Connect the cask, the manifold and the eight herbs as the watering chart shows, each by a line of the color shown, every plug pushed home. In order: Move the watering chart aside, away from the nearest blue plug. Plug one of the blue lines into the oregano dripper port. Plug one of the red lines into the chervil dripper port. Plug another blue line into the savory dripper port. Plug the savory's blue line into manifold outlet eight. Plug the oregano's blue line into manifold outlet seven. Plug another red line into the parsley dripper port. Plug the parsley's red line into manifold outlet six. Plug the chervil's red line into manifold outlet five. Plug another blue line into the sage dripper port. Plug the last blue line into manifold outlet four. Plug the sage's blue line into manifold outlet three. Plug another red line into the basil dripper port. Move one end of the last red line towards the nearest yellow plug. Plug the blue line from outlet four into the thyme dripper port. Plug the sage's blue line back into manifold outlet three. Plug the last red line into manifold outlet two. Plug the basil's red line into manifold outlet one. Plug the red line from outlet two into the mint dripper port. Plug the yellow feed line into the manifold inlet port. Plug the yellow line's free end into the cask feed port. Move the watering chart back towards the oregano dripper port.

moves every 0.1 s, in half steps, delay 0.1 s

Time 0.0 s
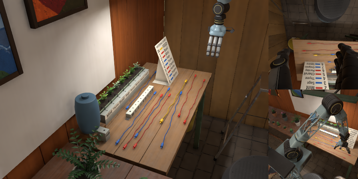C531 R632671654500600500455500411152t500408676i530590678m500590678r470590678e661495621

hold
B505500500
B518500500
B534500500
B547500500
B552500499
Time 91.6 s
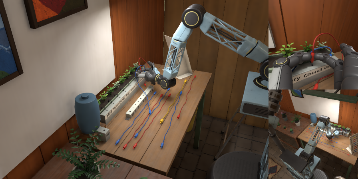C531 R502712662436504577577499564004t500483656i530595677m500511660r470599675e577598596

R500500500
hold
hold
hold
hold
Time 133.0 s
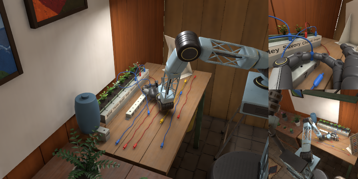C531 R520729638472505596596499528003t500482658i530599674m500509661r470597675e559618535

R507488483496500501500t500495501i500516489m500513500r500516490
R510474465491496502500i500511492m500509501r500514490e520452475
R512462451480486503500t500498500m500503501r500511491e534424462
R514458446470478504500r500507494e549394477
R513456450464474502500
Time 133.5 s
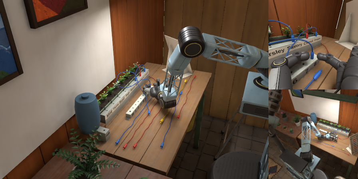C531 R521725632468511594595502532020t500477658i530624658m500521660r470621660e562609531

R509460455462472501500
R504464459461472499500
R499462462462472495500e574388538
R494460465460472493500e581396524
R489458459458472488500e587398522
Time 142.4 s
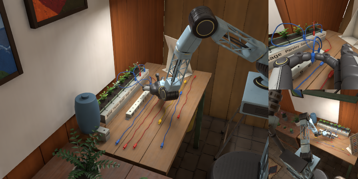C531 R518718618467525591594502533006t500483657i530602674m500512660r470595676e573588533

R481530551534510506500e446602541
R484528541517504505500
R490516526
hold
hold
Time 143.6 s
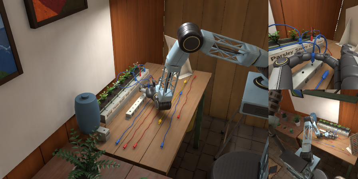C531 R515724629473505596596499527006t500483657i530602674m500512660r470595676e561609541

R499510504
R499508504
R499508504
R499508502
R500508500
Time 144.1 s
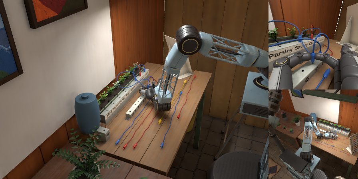C531 R514727630473505596596499527006t500483657i530602674m500512660r470595676e560612542

R501508498
R501510498
hold
hold
hold
R500512500
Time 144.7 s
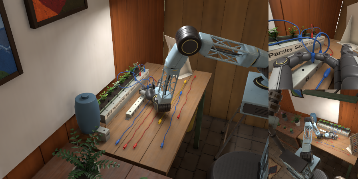C531 R514727630473505596596499527006t500483657i530602674m500512660r470595676e560613542

R500516500
R500520500
R501524498
R501526498
R500520500
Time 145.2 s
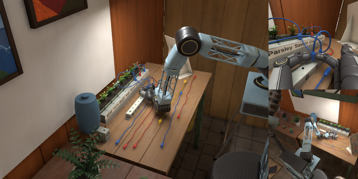C531 R514729630473506596596499527006t500483657i530602674m500512660r470595676e559614542

hold
hold
hold
hold
hold
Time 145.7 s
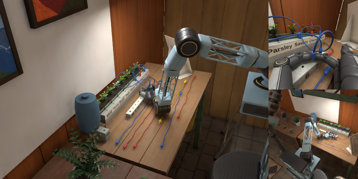C531 R514730630473505596596499527005t500484656i530602674m500512659r470595676e559616542

hold
hold
hold
hold
hold
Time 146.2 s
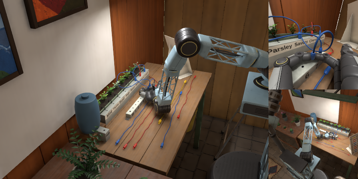C531 R514730630473506596596499527003t500484656i530602674m500511659r470595676e559616542

R498508499
hold
R498510499
R500512500
R500514500
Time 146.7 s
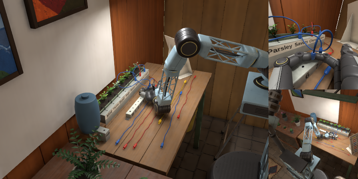C531 R514730629473505596596499527004t500484656i530602674m500512659r470595676e559616542

hold
hold
hold
hold
R499510502
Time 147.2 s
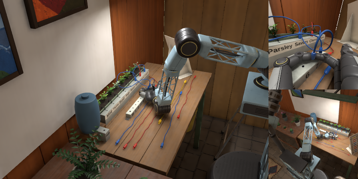C531 R514730629473505596596499527005t500484656i530602674m500512659r470595677e559616542

R499506504
hold
R498506506
R498506508
R498506508
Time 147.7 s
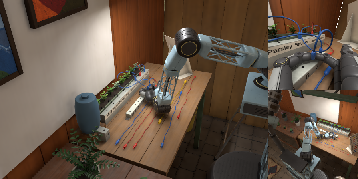C531 R514730630473506596596499527005t500484656i530602674m500512660r470595677e559616542

R496504505
R496504505
R496506505
R497508503
hold
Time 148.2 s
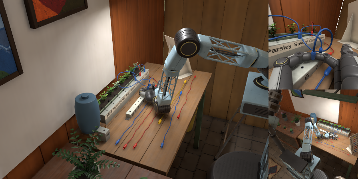C531 R514731630473506596596499528005t500484656i530602674m500512659r470595677e559616543

hold
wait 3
R497500503
R497492503
R497484503
R498474501500500500500
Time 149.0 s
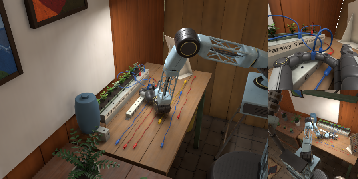C531 R514731630473506596596499528005t500484656i530602674m500512659r470595677e559616543

R504466487497496497500
R510460472490492493500e527432485
R518454468481482486500e543404469
R522454473473476478500e559386463
R535466496469472472500e566382496
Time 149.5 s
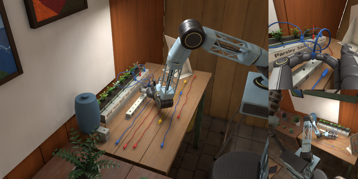C531 R515722626467514593594496534005t500484656i530602674m500512660r470595677e564602540

R543484517466470467500e566388544
R547498533465470463500e567398578
R546504536465470463500e570406589
R544504534466470461500
R544504534464472460500
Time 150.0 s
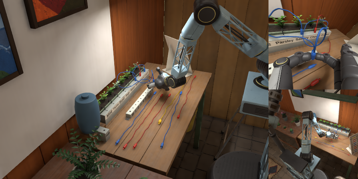C531 R525719629454549574579485560005t500484656i530602674m500512660r470595677e581575549

R547500531462474460500
R548498529462474460500
R548498527462474458500
R551500525462476458500
R552508522462478458500
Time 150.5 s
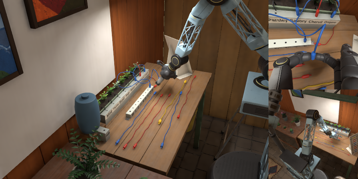C531 R537720635463583543556483581005t500484656i530602674m500512660r470595677e599560569

R552516522460478457500
R546534522460478457500
R536552519464478458500
R526568512473482465500
R513572506480486475500
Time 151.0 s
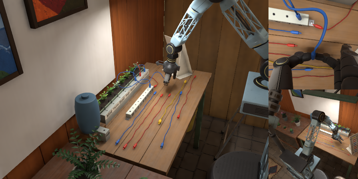C531 R550727639492599509535494594005t500484656i530602674m500512660r470595677e602563586

R505564504489492486500
R501548504
R500526500
R501520498
hold
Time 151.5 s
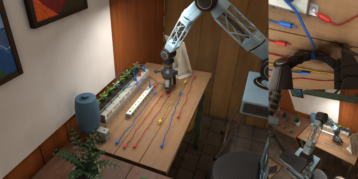C531 R552739639504600502528497596005t500484656i530604673m500512660r470597675e593574592

hold
hold
Rt500509496i500498501m500484491r500498501
Rt500503499i500501500m500495498r500499500
Rt500499500m500499500r500501500
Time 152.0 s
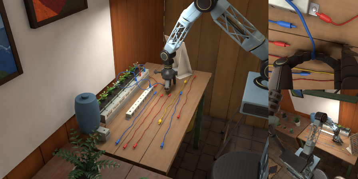C531 R552740639505600504528495596005t500483657i530604673m500512660r470597675e592574590

Rm500500499r500501500
Rt500499499m500500499
Rm500500499r500498501
Rt500497499i500502498m500503499r500502499
Rt500494501i500508495m500507499r500507496
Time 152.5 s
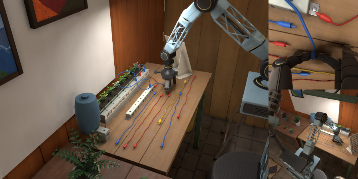C531 R552740639505600504528495596010t500481657i530605672m500515660r470599674e592574590

Rt500494501i500517487r500513492
Rt500497501m500504500r500521486
Ri500520482m500501501r500518486
Rt500501500i500513488r500517486
Rr500506495
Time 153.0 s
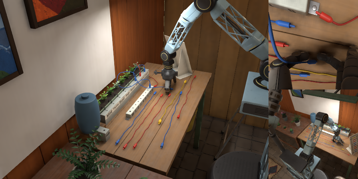C531 R552741639504600501528498596022t500476657i530619662m500521660r470620661e593575593

Ri500502498m500499500r500501499
hold
hold
R500498500i500503497
R500488500
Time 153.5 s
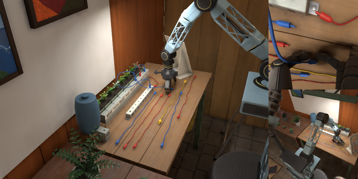C531 R552741639504600500528499596020t500477657i530623659m500521660r470624657e593575594

R500478500
R500466500
R500462500
R500462500
R500468500
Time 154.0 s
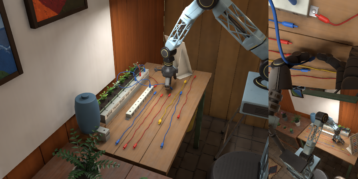C531 R552735639503600500528499596020t500477657i530623659m500520660r470624657e596571592

R500480500
hold
hold
hold
hold
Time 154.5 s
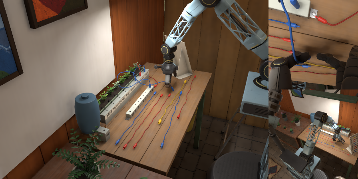C531 R552731640503600500528499596020t500477657i530623659m500520660r470624657e598568590

hold
hold
R499504498t500498501m500502500
R499506496t500495501m500506500
R497508495t500491501m500509500
R499508496t500489502m500511500
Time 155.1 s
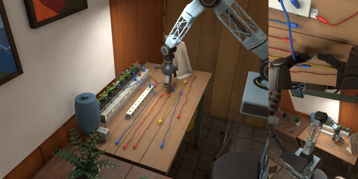C531 R552731639504600500528499596026t500474658i530623659m500524660r470625657e597569590

R497508495t500488503m500511503
R499508496t500488508m500512508
R499506496t500489511m500512513
R499506496t500493510
R497504497
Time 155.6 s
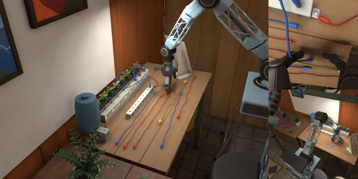C531 R552733638504600500528499596062t500457667i530623659m500543671r470625657e596570590

R497504497t500498503m500500502
R499502496t500497502
R499502496t500500499
R497498495
R497496495t500501499
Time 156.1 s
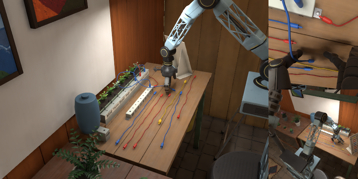C531 R551734637504600500528499596067t500453673i530623659m500544674r470625657e596570590

R497494495
Ri500503497
R499498498
hold
hold
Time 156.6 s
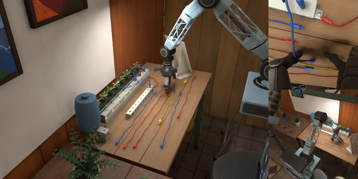C531 R550733636504600500528499596067t500454672i530623659m500544675r470625657e596570589

hold
R501498502496500501500t500498503m500502503
R501496504493500502500t500495504m500505504
R502494507493500502500t500492503m500508503
R503496503493500502500t500490501m500509501
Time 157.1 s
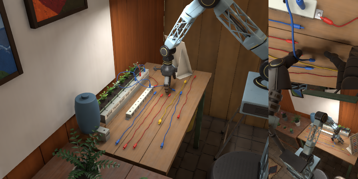C531 R551733636503600497528502596074t500450675i530623659m500548678r470624657e597569591

R502496501493500502500t500489500m500511500
R503496505491500502500t500488500m500511500
R501496504491500502500t500488500m500512500
R501496504493500502500t500488500m500511500
R501496502493500502500t500491500m500508500
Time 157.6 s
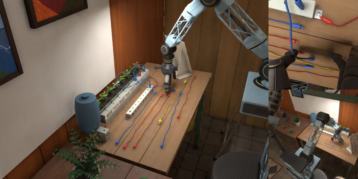C531 R551732637501600490528509596106t500435676i530623659m500564678r470625657e600569596

R503496503493500502500t500494500
R501498502493500502500t500497500
R501496502493500502500
R503496503493500502500
R503496505493500502500
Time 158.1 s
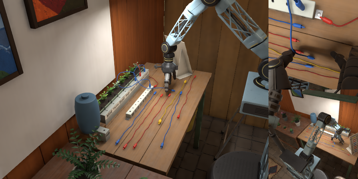C531 R551731638499599485527515595119t500428676i530623659m500570678r470625657e602570600

R501496504493500502500
R501496502493500502500
hold
R499500502498500501500
hold
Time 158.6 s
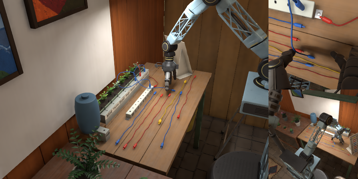C531 R552730638498598480527520594119t500427676i530623659m500570678r470625657e605570604

R500500500
hold
hold
hold
R500490500t500503500i500502498m500499500
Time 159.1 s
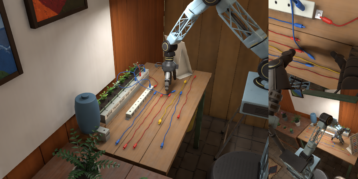C531 R552730638498598480527520594119t500427676i530623659m500570678r470625657e605570604

R500480500t500507500m500496500
R500474500502492501500t500510500m500492500
R500472500502484499500t500510500m500490500
R500472500505476497500t500508500m500489500
R500474500507472498500t500506500m500489500
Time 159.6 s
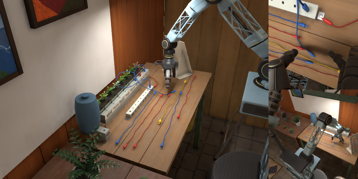C531 R551725638499598481520519596100t500437676i530622660m500561678r470625657e606568602

R501478498506472500500t500505500m500489500
R501480498504472499500t500506500m500489497
R503482497504472499500t500507500m500488492
R504486495506472500500t500508500m500489487
R507494490506472500500t500508498m500490485
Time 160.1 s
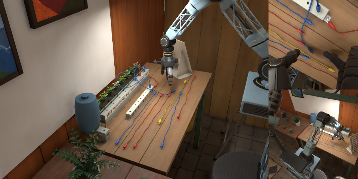C531 R552719638504599486495514599074t500445676i530622660m500542673r470625657e608564598

R510502488506472500500t500510493m500491490
R510508488506470500500t500511488m500490495e507494496
R510508488506470502500t500511485m500490499e507494498
R512506489506472502500t500510488m500490500
R512506487506472502500t500508493m500494500
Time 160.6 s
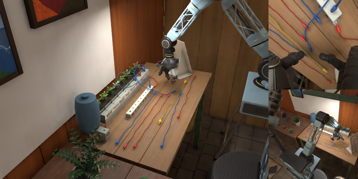C531 R554720635506600493469508595041t500462663i530622660m500527661r470625657e609562596

R510506486506472502500t500506497m500495499
R512504487506472502500t500505500
R512504487505472504500t500505501
R513508485505472504500t500505501m500499500
R509516490505474504500t500506500
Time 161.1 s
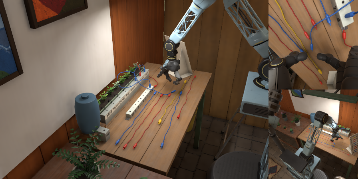C531 R557722632504600500446502584026t500471658i530622660m500521660r470625657e611559594

R504524493503476503500t500505500
R503528497501482502500t500501499m500498499r500500501
R502528499502490501500t500502499i500501499m500495498r500497503
R502524501t500502500i500503497m500501500r500500501
R500520500t500502500i500503497m500499500r500499501
